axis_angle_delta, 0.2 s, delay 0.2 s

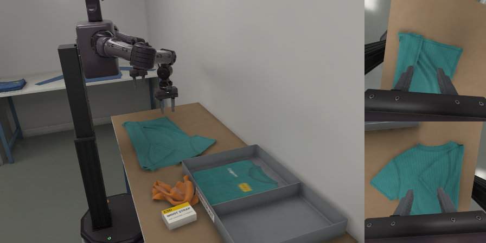R 342 -253 1078, 0 0 -100, -100 -3 0, 48. L 279 256 1078, -2 -3 -100, 97 23 -3, 48. Base. Camera 14 -1662 1645, 25 88 -40, 95 -30 -5

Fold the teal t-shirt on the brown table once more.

right position: 4.7 1.9 0.5; gripper: 5.1
left position: 3.2 -0.8 0.4; rotation: 0.13 -0.12 -0.98 10.3
base: 0.0 0.0 0.0
